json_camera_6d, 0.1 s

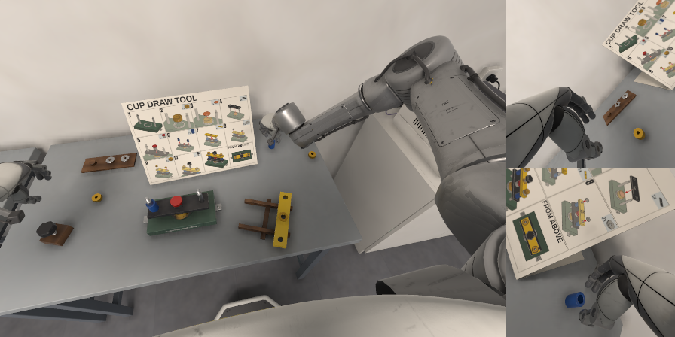R 80 -131 901, 25 40 88, -64 -62 46, 41, tips 14 22 134, 26 80 135, 7 79 135, -11 43 71. L -585 51 600, -24 33 91, 6 94 -33, 44, tips 14 -21 134, 25 -80 135, 7 -81 135, -11 -44 71. Base. Camera 1554, 0 -60 -80
{"right": {"position": [0.080, -0.131, 0.901], "rotation": [-0.730, 0.676, -0.101, -0.636, -0.618, 0.461], "gripper": 0.041, "thumb": [0.014, 0.022, 0.134], "index": [0.026, 0.080, 0.135], "middle": [0.007, 0.079, 0.135], "ring": [-0.011, 0.043, 0.071]}, "left": {"position": [-0.585, 0.051, 0.600], "rotation": [0.968, 0.026, 0.248, 0.058, 0.944, -0.325], "gripper": 0.044, "thumb": [0.014, -0.021, 0.134], "index": [0.025, -0.080, 0.135], "middle": [0.007, -0.081, 0.135], "ring": [-0.011, -0.044, 0.071]}, "base": [0.000, 0.000, 0.000]}

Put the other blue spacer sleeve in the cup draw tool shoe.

{"right": {"position": [0.080, -0.120, 0.916], "rotation": [-0.731, 0.675, -0.101, -0.636, -0.619, 0.460], "gripper": 0.042, "thumb": [0.014, 0.022, 0.134], "index": [0.026, 0.080, 0.135], "middle": [0.007, 0.079, 0.135], "ring": [-0.011, 0.043, 0.071]}, "left": {"position": [-0.585, 0.051, 0.600], "rotation": [0.968, 0.028, 0.248, 0.056, 0.944, -0.326], "gripper": 0.044, "thumb": [0.014, -0.021, 0.134], "index": [0.025, -0.080, 0.135], "middle": [0.007, -0.081, 0.135], "ring": [-0.011, -0.044, 0.071]}, "base": [0.000, 0.000, 0.000]}
